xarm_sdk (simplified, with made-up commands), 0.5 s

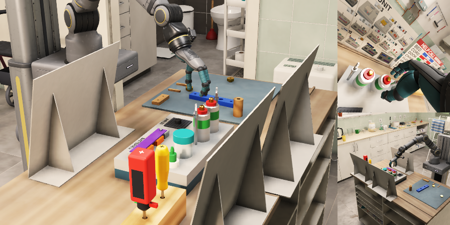R 597 -234 197, 1 1 -100, 89 -46 0, 47, tips 13 10 105, 20 69 106, 5 70 106. Base. Camera 1119 -1451 689, -41 82 -39, 90 44 -1
arm.set_servo_cartesian([596.5, -233.7, 197.0, 179.9, -0.7, 62.3])
arm.set_gripper_position(497)
arm.move_thumb(12.5, 9.6, 104.9)
arm.move_index(20.1, 68.9, 105.8)
arm.move_middle(5.0, 69.6, 105.7)
base.move(0.0, 0.0, 0.0)

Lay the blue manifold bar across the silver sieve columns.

arm.set_servo_cartesian([502.6, -136.9, 246.6, 180.3, -0.6, 81.4])
arm.set_gripper_position(502)
arm.move_thumb(12.6, 9.2, 104.9)
arm.move_index(20.1, 69.1, 105.8)
arm.move_middle(4.9, 69.8, 105.7)
base.move(0.0, 0.1, 0.0)
